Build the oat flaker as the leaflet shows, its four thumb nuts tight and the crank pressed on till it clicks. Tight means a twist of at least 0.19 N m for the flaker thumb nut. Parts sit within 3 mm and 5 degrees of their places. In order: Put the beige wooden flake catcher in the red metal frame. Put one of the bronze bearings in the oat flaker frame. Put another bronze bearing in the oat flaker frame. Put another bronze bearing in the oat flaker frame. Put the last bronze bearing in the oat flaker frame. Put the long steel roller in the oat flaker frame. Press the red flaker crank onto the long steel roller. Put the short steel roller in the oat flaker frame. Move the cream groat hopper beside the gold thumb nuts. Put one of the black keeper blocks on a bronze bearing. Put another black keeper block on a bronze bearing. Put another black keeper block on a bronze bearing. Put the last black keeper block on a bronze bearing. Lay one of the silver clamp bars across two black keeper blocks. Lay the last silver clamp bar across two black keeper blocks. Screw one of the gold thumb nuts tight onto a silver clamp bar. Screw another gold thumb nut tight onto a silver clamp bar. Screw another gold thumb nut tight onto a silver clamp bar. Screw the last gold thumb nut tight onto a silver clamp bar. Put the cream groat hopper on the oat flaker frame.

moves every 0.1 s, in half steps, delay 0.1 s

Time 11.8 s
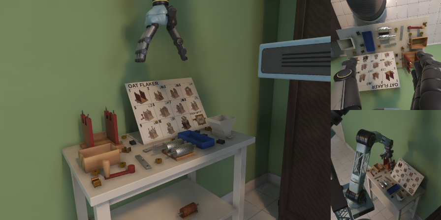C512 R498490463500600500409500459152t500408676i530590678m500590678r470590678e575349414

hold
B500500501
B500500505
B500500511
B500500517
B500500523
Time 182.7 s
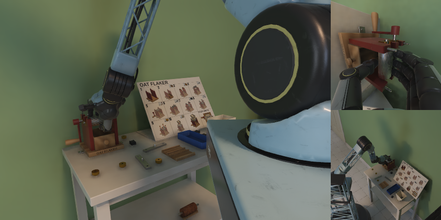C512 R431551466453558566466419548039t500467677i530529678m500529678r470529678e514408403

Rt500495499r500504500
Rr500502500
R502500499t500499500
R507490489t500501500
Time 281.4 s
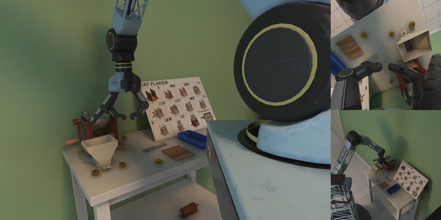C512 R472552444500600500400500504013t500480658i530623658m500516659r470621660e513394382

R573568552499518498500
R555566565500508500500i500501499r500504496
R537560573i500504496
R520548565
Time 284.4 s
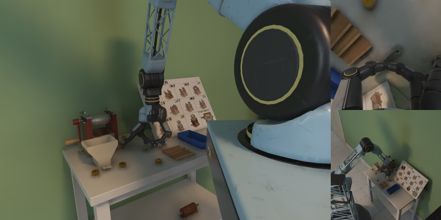C512 R486581465500600500401500512000t500487659i530625657m500509661r470621660e512414408

Ri500493506m500492494r500494505
Rt500506496i500492506m500491494r500492506
R500496500t500507496i500492506m500489494
R500482500t500511493i500492506m500482489
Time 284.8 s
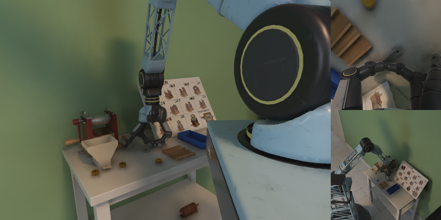C512 R486581465500600500401500512000t500487658i530616664m500509660r470614666e512414408

R499464498t500514491i500492505m500478485r500495503
R496448500500510500500i500492505r500494504
R489436504500522500500t500515490i500492505r500493504
R473432509499536498500i500492505r500494504
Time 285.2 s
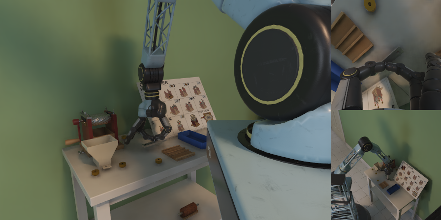C512 R485570466500600500402500520000t500487658i530606671m500509661r470606671e513408402

R460430515499548498500i500493504m500477484
R453438519499556498500i500496502r500496502
R456444520500558500500i500498501r500499500
R455450518500558500500i500498501
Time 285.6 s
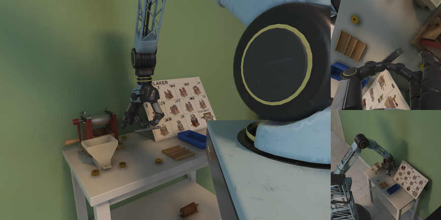C512 R476556469501600500418501558000t500487659i530599675m500509661r470601674e506404394

R455452518500558500500r500498501
R455454518500558500500r500496502
R455456518500558500500
R453458519499560498500
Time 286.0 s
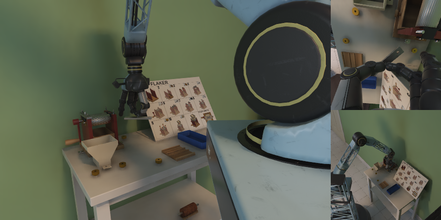C512 R467547473500600500447501585000t500487659i530598675m500509661r470599675e498404389

R451460520499560498500i500499500r500498501
R448460522500558500500
R446458523500558500500
R438460526500556500500i500498501r500498500
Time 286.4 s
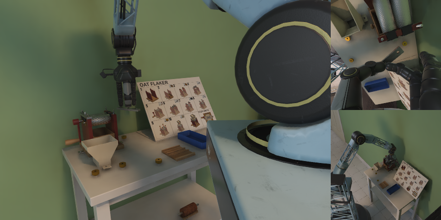C512 R456538478501600499490501599000t500487659i530597676m500509661r470597676e490407387

R436470525500550500500
R451496520500536500500
R472520512501520502500r500499500
R488522507501510502500
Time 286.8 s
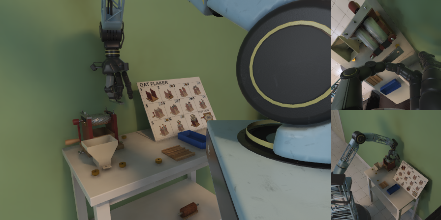C512 R444534482500600499523501597000t500487659i530595676m500509661r470595676e482413388

R497512502
hold
R500500500
hold
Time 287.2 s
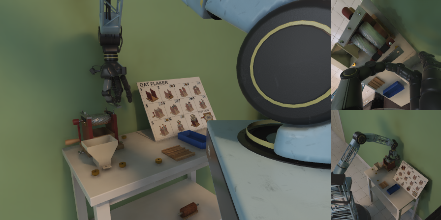C512 R443537483500600499525501597000t500487659i530595676m500509661r470594676e482414388

hold
R500498500500502500500
hold
hold
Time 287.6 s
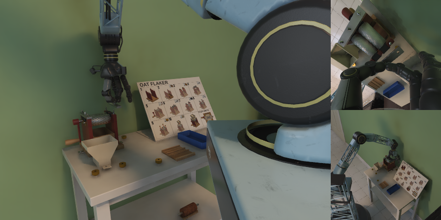C512 R443537483500600499526501597000t500487659i530595676m500509661r470594676e482414388

R483502487500494500500
R470502478498490501500
R474502481
R488502491
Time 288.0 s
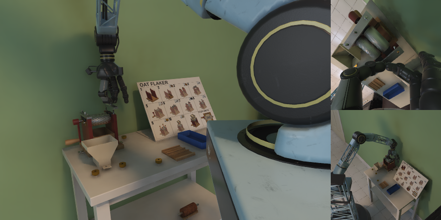C512 R439537480500600498522502598000t500487659i530595676m500509661r470594676e481414387

R496502498
hold
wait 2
R500502500
R500504500
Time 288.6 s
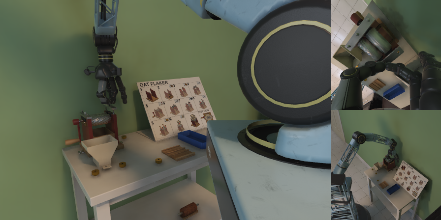C512 R438538480499600498522502598000t500487659i530595676m500509661r470594676e480415387

R500504500
R499506498
R499508498
R500510500
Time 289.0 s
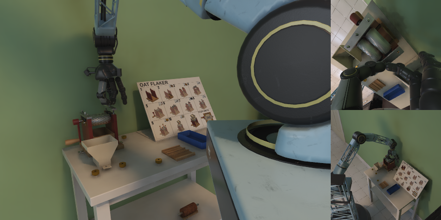C512 R438539480499600498522502598000t500487659i530595676m500509661r470594676e480415388

R502510499
R502510499
R500510500
R500512500
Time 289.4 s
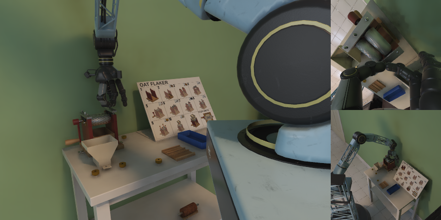C512 R438541480499600498522502598000t500487659i530595676m500509661r470594676e479416388

R500510500
R500508500
R500504500
R500500500
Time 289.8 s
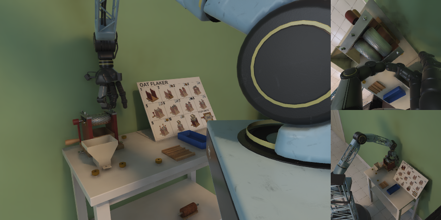C512 R438543480499600498522502598000t500487659i530595676m500509661r470594676e479417389

hold
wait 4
R500498500t500512492m500480487
Rt500505497m500491495
Rt500499500m500500501
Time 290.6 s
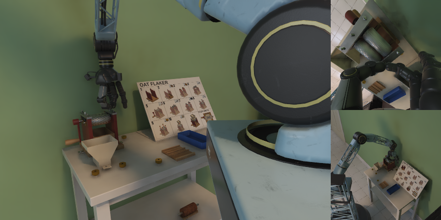C512 R438543480499600498522502598000t500487659i530595676m500509661r470594676e479417389

Rm500501500
Rt500499500
Rt500498500m500502500
Rt500496500i500513493m500505500r500513493
Rt500493499i500517491m500508499r500517491
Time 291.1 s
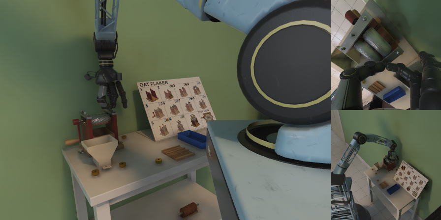C512 R438543480499600498522502598004t500485659i530601674m500512661r470600673e479417389

Rt500491499i500519489m500510499r500521488
Rt500491500i500515490m500509500r500515491
Rt500494500i500512490m500506500r500512491
Ri500509492r500509493
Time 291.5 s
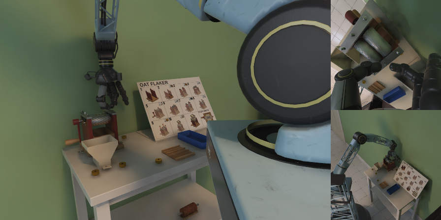C512 R438543480499600498522502598022t500476658i530618663m500521660r470620661e479417389

R501496497i500505496
R501480497i500505496m500501500
R501464497500498500500i500505496
R505452492500490500500i500503497
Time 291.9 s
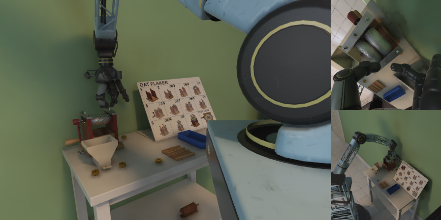C512 R438539480499600498521502598024t500475658i530623659m500522660r470625657e480415387

R509448480500480500500t500499500i500502498m500501500
R520460460500466500500t500496500m500505500
R530478442500452500500
R533492438500442500500m500503500
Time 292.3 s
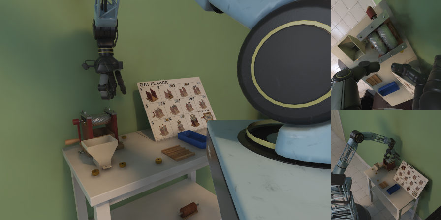C512 R442531471499600499496501600030t500473658i530624657m500526660r470625657e487405381

R531500439499438498500
R528506441499440498500
R526510447500440500500
R524512451500438500500
